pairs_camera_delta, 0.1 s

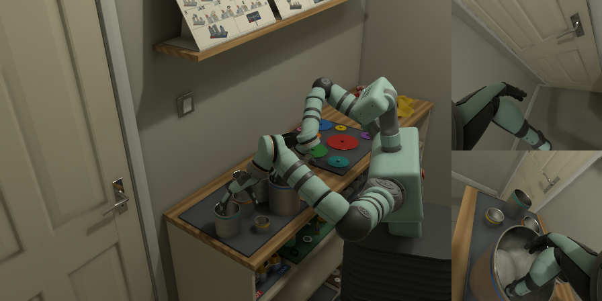R 241 126 1817, 12 86 50, -99 11 6, 70, tips 13 -2 104, 20 81 105, 5 80 105. L 40 162 1316, 6 86 50, 95 -21 24, 81, tips 13 10 103, 18 -89 104, 3 -90 105. Base. Camera 1168, -6 -86 -50

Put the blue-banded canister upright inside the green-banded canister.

R: position x=+0 y=+3 z=+3 rotation rx=-0.1 ry=+0.0 rz=+0.2 grip=-1 thumb thumb_x=+0 thumb_y=+0 thumb_z=+0 index index_x=+0 index_y=+0 index_z=+0 middle middle_x=+0 middle_y=+0 middle_z=+0 | L: position x=+0 y=+0 z=+0 | base forward=+0 left=+0 turn_left=+0.0
